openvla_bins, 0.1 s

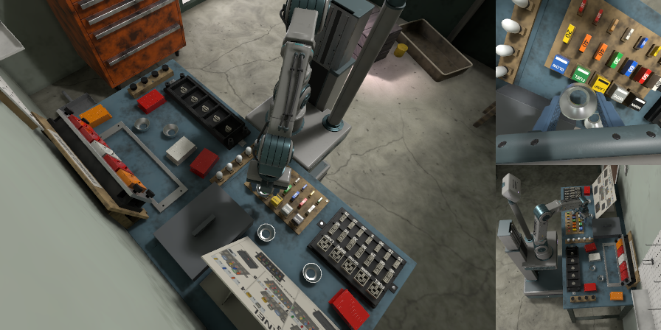R 51 71 838, -5 46 88, 98 21 -6, 52. Base. Camera 873, 5 -47 -88

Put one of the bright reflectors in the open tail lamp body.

120 111 137 128 119 110 107 128 128 128
